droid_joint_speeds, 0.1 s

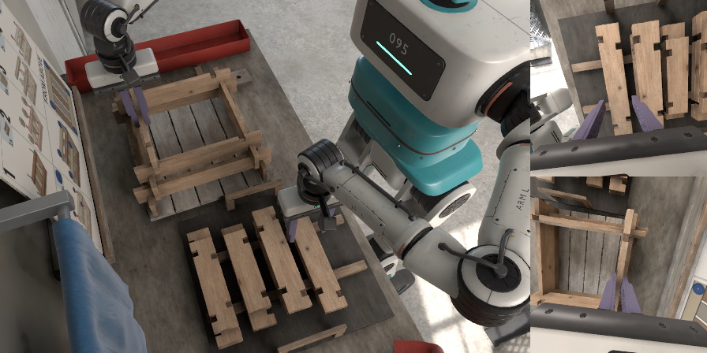R joints 105 32 -109 63 -74 87 -53, 587 -264 981, 0 0 -100, 99 -14 0, 11. L joints 88 34 -99 116 84 -82 -18, 377 108 873, 0 0 -100, 98 -19 0, 62. Torso joints 365. Base. Camera 658 411 1709, -27 -47 -84, -87 49 1

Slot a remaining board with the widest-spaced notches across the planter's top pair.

[-0.09, 0.01, -0.01, 0.01, -0.04, -0.10, 0.00, 1.00, -0.12, -0.01, -0.09, -0.02, -0.16, 0.09, 0.02, 0.51, 0.000, 0.000, 0.000, 0.00]
